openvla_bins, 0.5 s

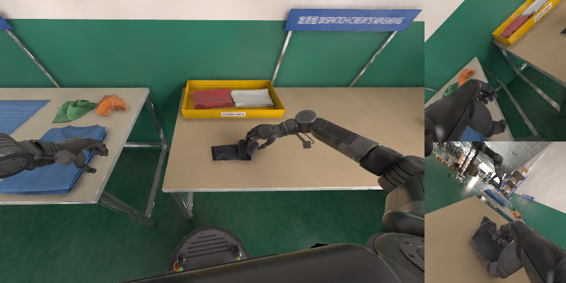R 194 23 652, -38 58 72, -92 -25 -29, 46, tips 15 16 124, 21 77 125, 4 77 125, -13 78 122, -28 79 110. L -395 69 491, -1 63 78, -7 78 -63, 50, tips 15 -14 124, 21 -79 125, 4 -79 125, -13 -80 122, -27 -82 110. Base. Head -8 48. Camera 560, 1 -63 -78

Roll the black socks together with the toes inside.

126 133 135 128 128 128 118 128 130 128 128 126 128 128 126 128 128 126 128 128 127 128 128 128 128 128 128 128 133 128 128 128 128 128 128 128 128 128 128 128 128 128 128 128 128 128 128 128 128
